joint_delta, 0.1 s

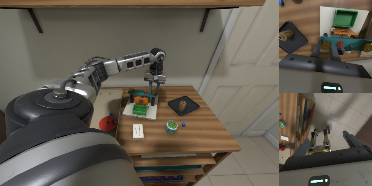R joints 138 45 -107 108 -54 97 -120, 361 -181 365, 0 0 -100, 0 -100 0, 110. L joints 64 65 -58 84 -102 96 -131, 463 424 129, 0 0 -100, -54 84 0, 29. Torso joints 452. Base. Head 53 37. Camera 92 69 499, 48 64 -60, 80 -60 0

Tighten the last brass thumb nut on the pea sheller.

L505502493498503497278471 B500500500 E499500
